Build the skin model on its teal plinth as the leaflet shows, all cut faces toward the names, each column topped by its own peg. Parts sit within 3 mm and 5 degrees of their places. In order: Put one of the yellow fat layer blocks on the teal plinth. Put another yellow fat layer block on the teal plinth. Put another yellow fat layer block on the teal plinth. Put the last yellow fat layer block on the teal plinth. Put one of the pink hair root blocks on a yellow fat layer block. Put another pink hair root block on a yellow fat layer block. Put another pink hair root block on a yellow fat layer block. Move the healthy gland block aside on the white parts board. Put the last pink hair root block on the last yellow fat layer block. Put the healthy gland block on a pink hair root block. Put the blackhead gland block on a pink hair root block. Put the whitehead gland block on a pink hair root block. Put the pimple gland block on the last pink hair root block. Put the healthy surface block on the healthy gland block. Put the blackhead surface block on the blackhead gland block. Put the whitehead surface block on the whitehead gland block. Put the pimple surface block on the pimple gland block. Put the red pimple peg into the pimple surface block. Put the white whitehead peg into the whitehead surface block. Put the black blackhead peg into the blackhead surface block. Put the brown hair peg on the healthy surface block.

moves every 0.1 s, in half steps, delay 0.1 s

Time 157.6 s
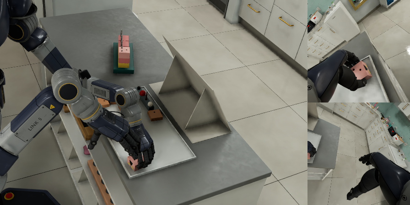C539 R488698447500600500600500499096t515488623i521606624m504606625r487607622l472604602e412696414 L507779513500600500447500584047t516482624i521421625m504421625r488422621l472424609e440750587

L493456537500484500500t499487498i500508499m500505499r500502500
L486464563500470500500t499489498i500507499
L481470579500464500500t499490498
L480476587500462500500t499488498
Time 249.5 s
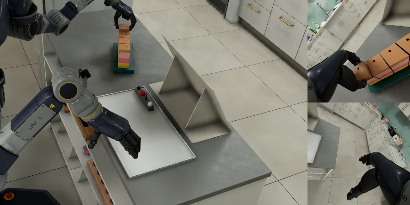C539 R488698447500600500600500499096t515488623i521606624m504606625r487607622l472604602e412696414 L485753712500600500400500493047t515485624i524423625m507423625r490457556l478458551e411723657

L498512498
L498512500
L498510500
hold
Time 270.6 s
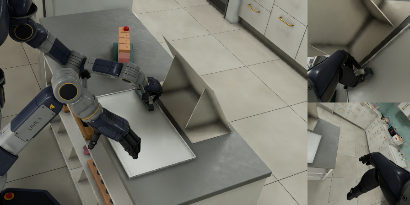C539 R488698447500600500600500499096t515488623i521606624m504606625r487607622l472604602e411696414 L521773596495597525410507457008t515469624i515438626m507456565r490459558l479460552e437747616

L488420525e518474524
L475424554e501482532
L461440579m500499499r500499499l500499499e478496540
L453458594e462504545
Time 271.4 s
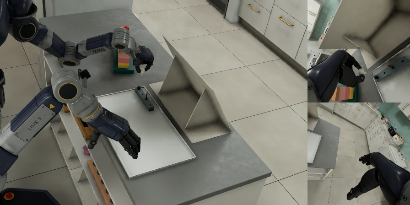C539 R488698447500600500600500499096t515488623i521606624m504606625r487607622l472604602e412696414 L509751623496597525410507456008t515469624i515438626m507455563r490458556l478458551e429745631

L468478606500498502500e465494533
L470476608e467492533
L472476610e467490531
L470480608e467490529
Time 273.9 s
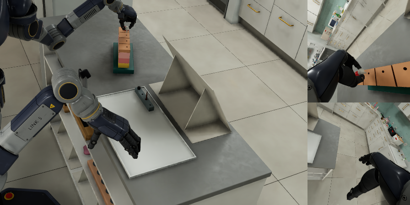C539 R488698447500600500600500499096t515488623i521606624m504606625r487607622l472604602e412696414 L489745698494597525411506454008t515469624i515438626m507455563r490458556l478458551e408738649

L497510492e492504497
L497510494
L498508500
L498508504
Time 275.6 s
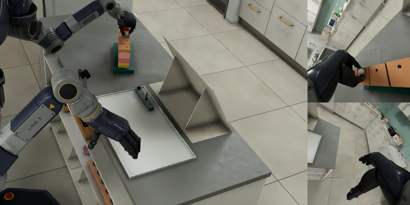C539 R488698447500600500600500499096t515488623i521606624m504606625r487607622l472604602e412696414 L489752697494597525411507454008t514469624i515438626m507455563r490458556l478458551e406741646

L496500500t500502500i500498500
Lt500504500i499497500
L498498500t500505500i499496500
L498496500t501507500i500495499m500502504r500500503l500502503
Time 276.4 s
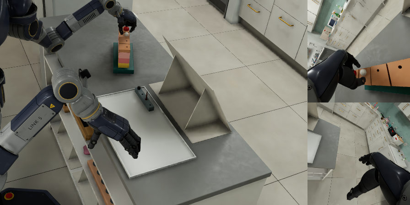C539 R488698447500600500600500499096t515488623i521606624m504606625r487607622l472604602e412696414 L489748697494597525411507454019t515477625i515430625m507456569r490459562l478460556e407740647

L522492410502502500500t500496500i500503500m499500504r500500503
L526508394t500495499i500505499m499500501r500499500e514520479
L526512390t500493499i500507499m500500497r500500497l500500498
L526514392500500502500t500501500i499500500m500500501r500500501l500500501
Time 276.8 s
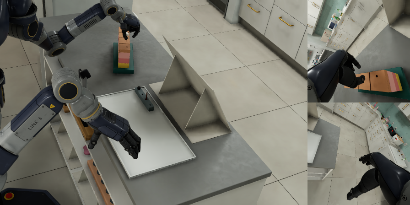C539 R488698447500600500600500499096t515488623i521606624m504606625r487607622l472604602e412696414 L494747677495596526411507455011t515471624i515434625m506457574r490459566l479461559e410743644

L526518394502502502500i500497501m500500501r500500501l500500501
L524526396
L524536396i500499500e521516470
L523544400502502502500
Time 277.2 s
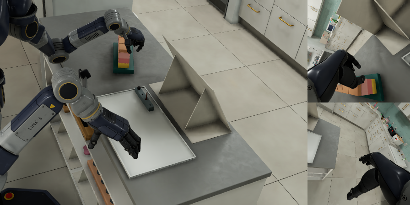C539 R488698447500600500600500499096t515488623i521606624m504606625r487607622l472604602e412696414 L499751657494596527410507456013t515473624i515433626m506457574r490460566l479461560e414747638

L523550406
L523554406
L522552410500502500500
L517542425502502500500
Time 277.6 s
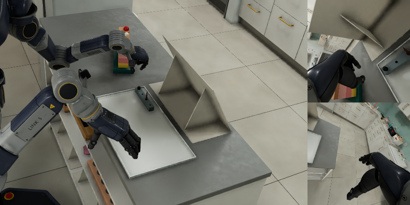C539 R488698447500600500600500499096t515488623i521606624m504606625r487607622l472604602e412696414 L505763633493596528410506457013t515473624i515434625m506457574r490459566l479461560e418751630

L511530445e515502485
L507516472
L501504494
hold
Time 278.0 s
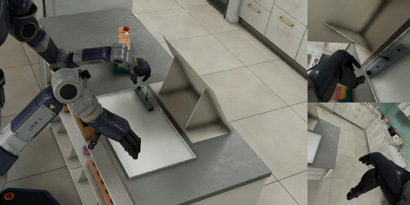C539 R488698447500600500600500499096t515488623i521606624m504606625r487607622l472604602e412696414 L508769623493595529410507457013t515473624i515434625m506457574r490459566l479461560e421753626

hold
hold
hold
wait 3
L500512502
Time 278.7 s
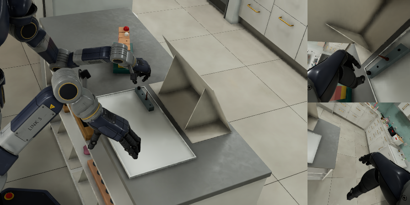C539 R488698447500600500600500499096t515488623i521606624m504606625r487607622l472604602e412696414 L508769623493595529410507458013t515473624i515434625m506457574r490459566l479461560e421753626

L500526500
L500534500
L498534500
L498526502
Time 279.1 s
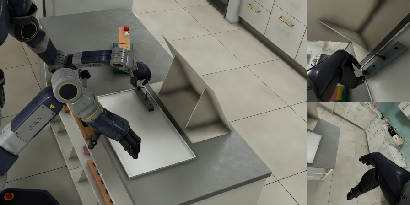C539 R488698447500600500600500499096t515488623i521606624m504606625r487607622l472604602e412696414 L508774623493595529410507458013t515473624i515434625m506457574r490459566l479461560e419754625

L498516502
L498506502
hold
hold
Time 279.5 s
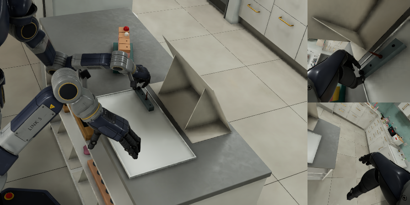C539 R488698447500600500600500499096t515488623i521606624m504606625r487607622l472604602e412696414 L508778623493595529410507458013t515473624i515434625m506457574r490459566l479461560e417755623

Lt500496500i500504500
Lt500495500i500505500
Li500505500
Lt500501500i500505500
Li500505500
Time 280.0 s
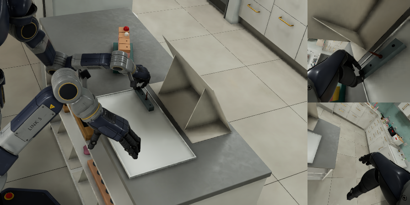C539 R488698447500600500600500499096t515488623i521606624m504606625r487607622l472604602e412696414 L508778623493595529410507458007t515470624i515439625m506457574r490459566l479461560e417755623

Li501505500
Li501505500
hold
Lt500495499i500505498l500500499
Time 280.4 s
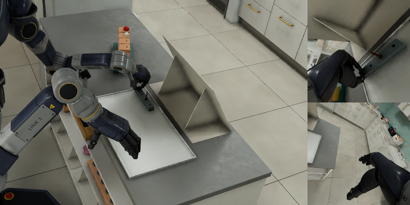C539 R488698447500600500600500499096t515488623i521606624m504606625r487607622l472604602e412696414 L508778623493595529410507458007t515471624i516443626m506457574r490459566l479461560e418755624

Lt501493499i501506498m500500497r500500497l500500497
Li501506498l501500497
Lt500493499i501507498m500500497r500500497
Lm500500497r500500497l501499498
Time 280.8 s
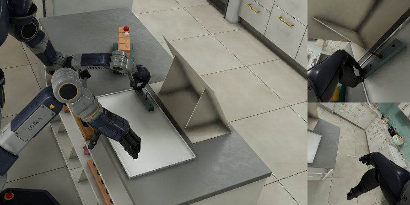C539 R488698447500600500600500499096t515488623i521606624m504606625r487607622l472604602e412696414 L508778623493595529410507458005t515470624i516444626m506456571r490460563l479461557e418755624

Lm500500497l500500498
Lt501494498i501508497m500500497r500500497l500500498
L498498502m500500497r500500497l500500498
L498488502t501493498m500500497l500499498
L498476500m500500497r500499498
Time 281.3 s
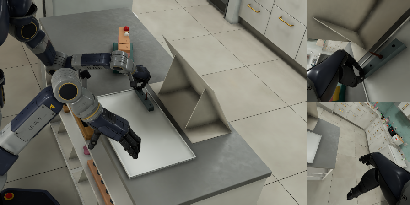C539 R488698447500600500600500499096t515488623i521606624m504606625r487607622l472604602e412696414 L508778623493595529410507458005t515469624i516444626m506456567r490460560l479460554e418755624

L498468500m500499498l500499499
L498464504m500499498l500499499
L492452517t501492498r500499499
L489438535e512478527
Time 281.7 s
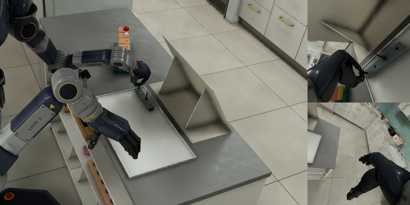C539 R488698447500600500600500499096t515488623i521606624m504606625r487607622l472604602e412696414 L508772623493595529410507458005t515470624i516444625m506455564r490459558l478459552e420754625

L480436560i502508497r499499499l500500499e501478534
L475442580m500500499r499499499e491480535
L472444588500498500500
L472444588
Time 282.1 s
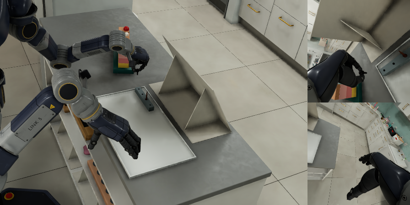C539 R488698447500600500600500499096t515488623i521606624m504606625r487607622l472604602e412696414 L505759635494595529410507458005t515470624i517444625m506455564r490458557l478459551e419750631

L472446588
L472448590500498500500
L471458594e485474537
L471468596e479476534
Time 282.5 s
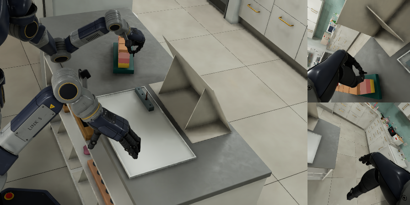C539 R488698447500600500600500499096t515488623i521606624m504606625r487607622l472604602e412696414 L499747654493595529410507456005t515470624i517444625m506455563r490457557l478459551e417746638

L469478600502498500500e475482528
L469488598e476486524
L472500584
L478506564
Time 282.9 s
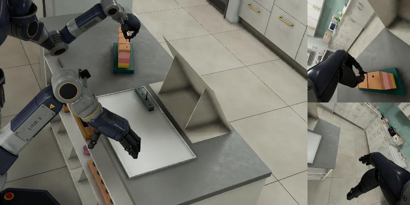C539 R488698447500600500600500499096t515488623i521606624m504606625r487607622l472604602e412696414 L493742675492595529411506456005t515470624i517444625m506455563r490457557l478459551e412741645

L487510537
L495512514
hold
L498502498
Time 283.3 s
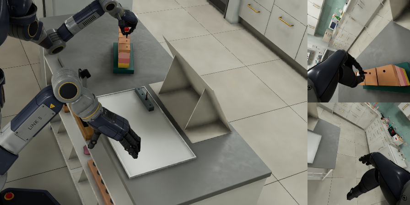C539 R488698447500600500600500499096t515488623i521606624m504606625r487607622l472604602e412696414 L490744685492595529411507456005t515470624i517444625m506455563r490457557l478459551e409742646

hold
hold
L500504498504500502500t502491498i500508498r500499499
L501508494509500507500
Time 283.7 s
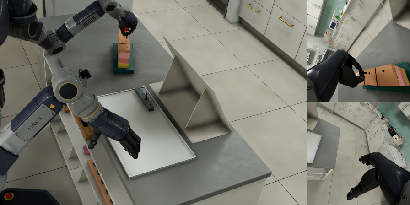C539 R488698447500600500600500499096t515488623i521606624m504606625r487607622l472604602e412696414 L490745685492595530411507456005t515470624i517444625m506455563r490457557l478459551e409742645

L501510494
L500510500
L498510504
L497510506
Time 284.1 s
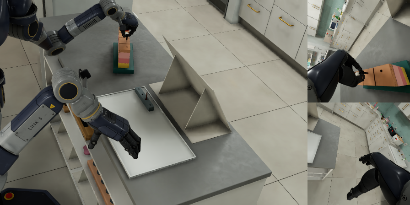C539 R488698447500600500600500499096t515488623i521606624m504606625r487607622l472604602e412696414 L491747684489594534410506456005t516469624i516444626m506455563r490457556l478459551e409743645

L498510502
L498510498
L498512498
L498514500
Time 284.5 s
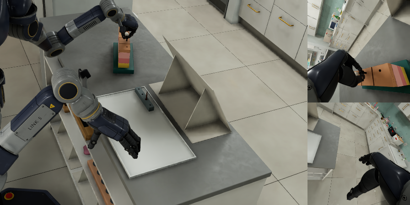C539 R488698447500600500600500499096t515488623i521606624m504606625r487607622l472604602e412696414 L491749685489594533410506456005t516469624i516444626m506455563r490457556l478459551e408744644

L496514500
L496512500
Lt500492498i502509496
hold
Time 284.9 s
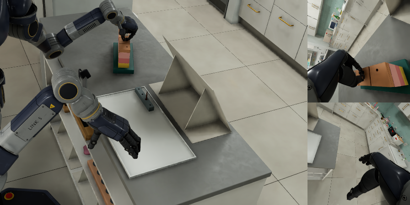C539 R488698447500600500600500499096t515488623i521606624m504606625r487607622l472604602e412696414 L490752684490594534410506456005t516469624i516444626m506455563r490457556l478459551e407745643

hold
hold
Lt501495499i501507498
L498502502t500498500i500502500
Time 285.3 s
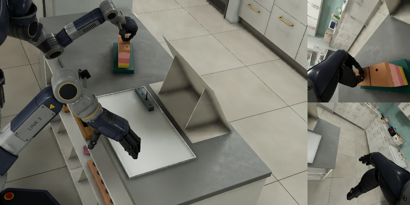C539 R488698447500600500600500499096t515488623i521606624m504606625r487607622l472604602e412696414 L490752684489594534410506456004t515468624i517443625m506455563r490457556l478459551e407745643

L498500502t500501500i500499500
Lt500502500i500498500
L498498502t500504500i500497499
Lt500505500i499496499
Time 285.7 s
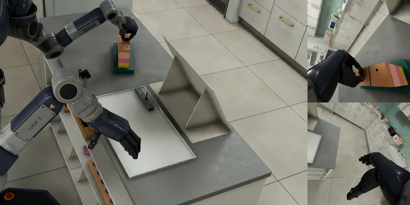C539 R488698447500600500600500499096t515488623i521606624m504606625r487607622l472604602e412696414 L490752684489594533410506456006t514469624i516441626m506455563r490457556l478459551e407745643

L498496500t501506500i499493500m500502503r500502503l500501501
L498494500t501503500m500501504r500501503l501502505
L498478498t500501500m500501508r500502506l501501504
L498462498t500498500r500501503
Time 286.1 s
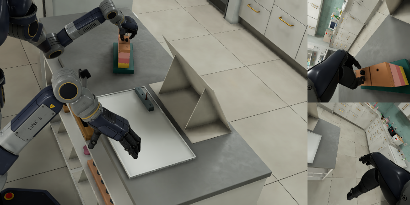C539 R488698447500600500600500499096t515488623i521606624m504606625r487607622l472604602e412696414 L490751685489594533411506456015t515475624i516435625m506457565r490458558l478460553e407745643

L498456500m500500503r500500502l500500502
L498458502m500500502r500500502e512474519
L498474500m500500502l500500502e507480515
Lr500500502
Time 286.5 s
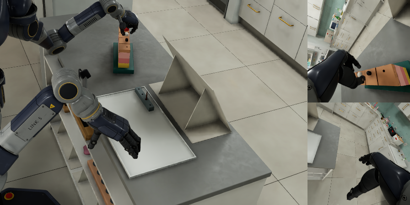C539 R488698447500600500600500499096t515488623i521606624m504606625r487607622l472604602e412696414 L490743685490594534410506456013t515473624i516434626m506457571r490459562l478460556e410741646

Lm500500502r500500502l500500502
hold
Ll501500501
Lt500504501i499494501
Lt500516503i499481502l501501501
